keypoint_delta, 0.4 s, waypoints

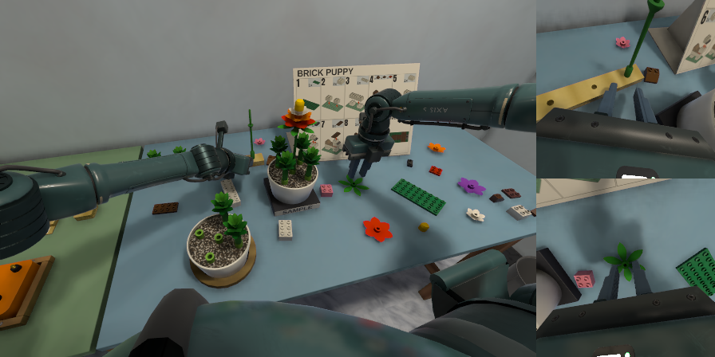R 257 450 471, 0 100 0, 98 0 17, 24. L -73 447 521, 31 62 72, 92 -2 -38, 30. Base. Head -19 45. Camera 497, 0 71 71, 100 0 0

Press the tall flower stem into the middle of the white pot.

R500500500501500500500500500 L505504511501501501501501501 B500500500
